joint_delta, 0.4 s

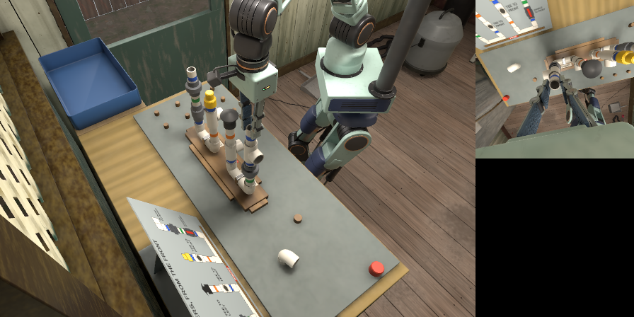R joints -40 29 21 71 -10 82 25, 352 444 334, 0 0 -100, 58 -81 0, 25. Torso joints 415. Base. Camera 362 1001 926, 3 -61 -79, -100 -3 -1

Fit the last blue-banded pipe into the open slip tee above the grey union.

R501505499519499478502475 B500500500
